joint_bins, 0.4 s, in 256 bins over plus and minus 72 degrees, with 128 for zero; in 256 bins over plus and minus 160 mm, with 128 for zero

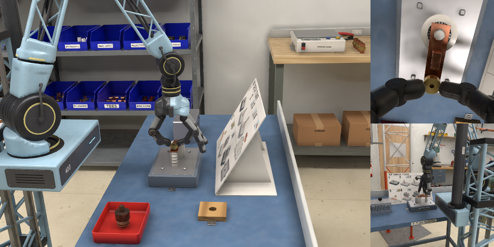R joints -49 16 -20 136 11 30 13, 430 220 923, -1 0 -100, 99 12 -1, 17, tips 0 -22 158, 30 103 173, 0 19 161, -30 95 176. Torso joints 470. Camera 684 -1120 1520, -15 92 -36, 99 14 -4

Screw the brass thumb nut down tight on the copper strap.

112 131 110 127 138 130 189 5 128 128 128 128 128 128 128 128 128 128 128 128 128
